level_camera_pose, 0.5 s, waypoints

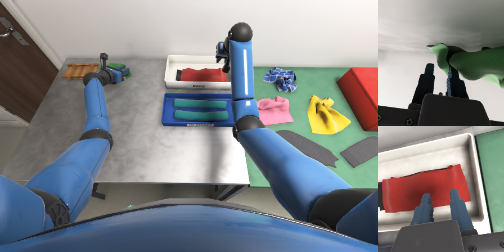R 154 528 661, -7 85 52, 100 9 0, 28. L -343 635 710, 29 47 83, -93 -7 37, 22. Base. Head 0 60. Camera 680, 0 87 50, 100 0 0
R539632415493585552600509500028 L414659427529547583407493537022 B500500500 E500500

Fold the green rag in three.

L415659427
